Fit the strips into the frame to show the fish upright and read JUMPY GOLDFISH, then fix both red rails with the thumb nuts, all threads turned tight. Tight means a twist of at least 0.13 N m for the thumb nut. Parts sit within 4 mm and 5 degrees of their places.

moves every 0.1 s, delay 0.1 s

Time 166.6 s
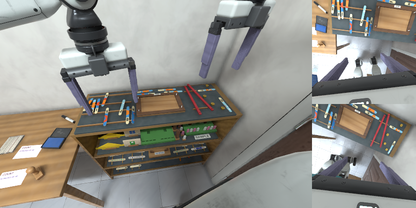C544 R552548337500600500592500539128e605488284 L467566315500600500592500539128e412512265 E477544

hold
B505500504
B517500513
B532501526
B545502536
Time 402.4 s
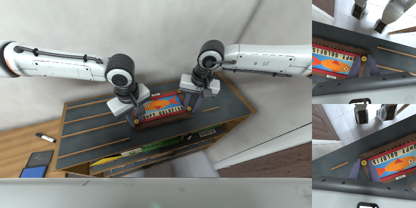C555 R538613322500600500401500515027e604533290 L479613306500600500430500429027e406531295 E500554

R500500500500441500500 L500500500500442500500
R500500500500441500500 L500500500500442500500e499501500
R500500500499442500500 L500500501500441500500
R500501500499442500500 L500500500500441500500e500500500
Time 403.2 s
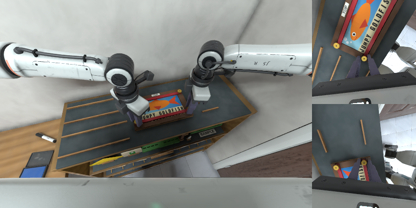C555 R538613322501600500516500401027e604532290 L479613306500600501590500456027e406532295 E500554

R500500500499442500500 L500500500499442500500e500500500
R500500500500441500500 L500500500500441500500
R500500500500441500500 L500500500500441500500
R500500500499442500500 L500500500500442500500e499503500
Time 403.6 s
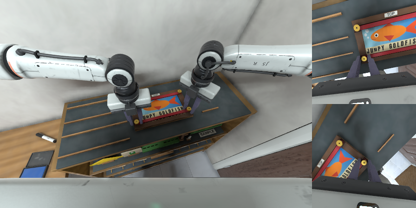C555 R538613323501600500581500441027e604533290 L479613306500600500595500531027e406533295 E500554

R500500500499444500487 L500500500500444500487
R500500500500454500500e499500500 L500500500500454500500e500500500
R500500500500467500500 L500500500500467500500
R500500500500482500500 L500500500500483500500
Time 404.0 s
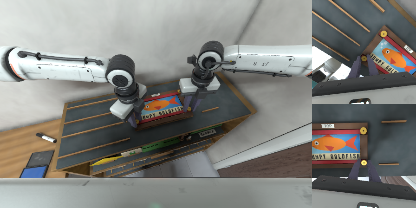C555 R538612322500600500597500524026e604532290 L479612306500600500537500593020e406533295 E500554

L500500500500495500500
L500500500500499500492
R500499500500500500492
hold
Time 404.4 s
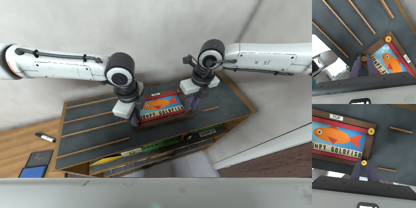C555 R538612322500600500594500534020e604532290 L479612306500600500528500596020e406533295 E500554

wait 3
R500498500
hold
hold
R500498500500525500500e500496500 L500500500500525500500
R500498500500549500500 L500500500500549500500
R500499500501557500500 L500500500500557500500
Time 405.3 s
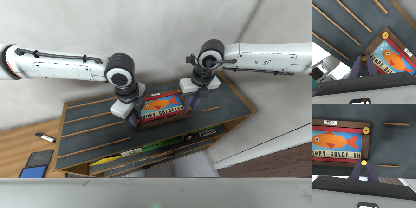C555 R538613322501600500600499508020e604532290 L479613306500600500552500586020e406533295 E500554

R500499500501554500500 L500500500500553500500e500497500
R500499500500533500500 L500500500500533500500
R500499500500511500500 L500500500500512500500
hold
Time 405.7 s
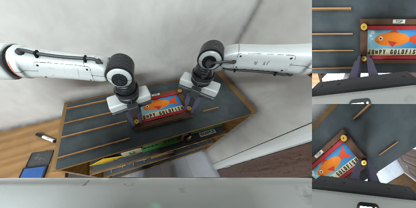C555 R538613322500600500586500449020e604532290 L479613306500600500592500539020e406532295 E500554

hold
R500499500500524500500 L500500500500524500500
R500499500500549500500 L500500500500548500500
R500499500500557500500e500497500 L500500500500556500500e500497500
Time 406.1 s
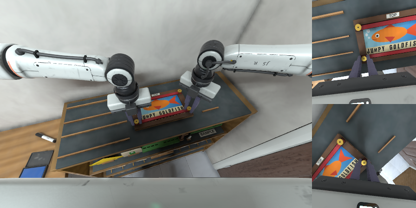C555 R537613322500600500570500429020e604532290 L479613306500600500599500515020e406532295 E500554

R500499500500553500500 L500500500500554500500
R500498500500533500500 L500500500500534500500
R500498500501512500500
hold
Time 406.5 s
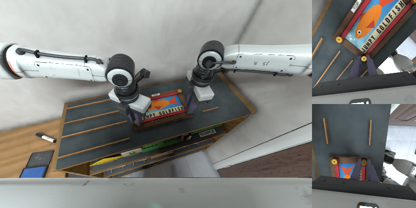C555 R537613322500600500515500401020e604532290 L479613306500600500589500454020e406532295 E500554

L500500500500500500500
R500499500500504500500 L500500500500504500500
R500499500500524500500 L500500500500524500500
R500499500500546500500 L500500500501546500500
